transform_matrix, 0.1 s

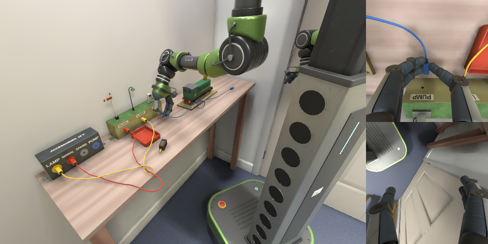R 177 -242 84, 28 -17 -94, 89 -32 32, 126, tips 0 -75 146, 12 74 147, -12 74 147. L 342 379 44, 1 0 -100, -41 91 0, 6, tips 0 11 145, 12 -12 147, -12 -13 147. Base. Camera -360 559 464, 78 -30 -55, -39 -92 -5
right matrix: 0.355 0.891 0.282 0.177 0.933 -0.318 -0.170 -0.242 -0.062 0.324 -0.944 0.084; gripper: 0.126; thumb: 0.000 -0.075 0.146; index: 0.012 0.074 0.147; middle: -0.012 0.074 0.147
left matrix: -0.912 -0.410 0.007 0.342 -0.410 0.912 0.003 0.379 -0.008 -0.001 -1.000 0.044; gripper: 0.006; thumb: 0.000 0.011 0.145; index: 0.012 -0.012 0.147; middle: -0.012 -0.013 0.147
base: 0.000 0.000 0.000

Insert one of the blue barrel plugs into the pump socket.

right matrix: 0.355 0.891 0.282 0.177 0.933 -0.318 -0.169 -0.242 -0.061 0.323 -0.945 0.084
left matrix: -0.916 -0.402 0.016 0.358 -0.402 0.916 0.003 0.380 -0.015 -0.004 -1.000 0.045; gripper: 0.000; thumb: 0.000 0.000 0.140; index: 0.012 -0.002 0.143; middle: -0.012 -0.003 0.143
